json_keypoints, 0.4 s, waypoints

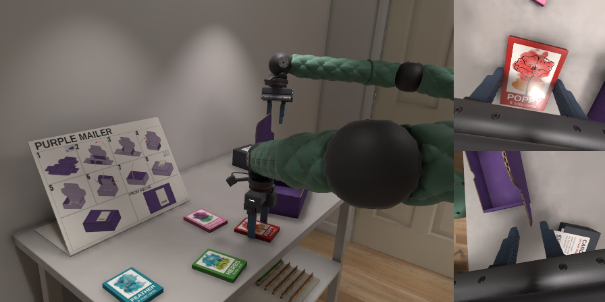R 966 -139 1059, -9 25 -96, 97 23 -3, 34. L 821 242 835, 0 0 -100, 8 -100 0, 77. Base. Camera 430 1051 1347, 50 -81 -31, -84 -54 4
{"right": {"points": [977.0, -169.3, 1174.8, 939.9, -145.0, 1060.0, 992.7, -132.8, 1058.3]}, "left": {"points": [820.9, 242.4, 954.7, 824.8, 193.8, 834.7, 817.1, 290.7, 834.6]}, "base": [0.0, 0.0, 0.000]}

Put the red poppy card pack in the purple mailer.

{"right": {"points": [976.9, -169.0, 1174.9, 939.8, -144.7, 1060.2, 992.6, -132.5, 1058.5]}, "left": {"points": [820.6, 239.1, 1033.2, 824.4, 191.7, 913.3, 816.9, 286.3, 913.2]}}
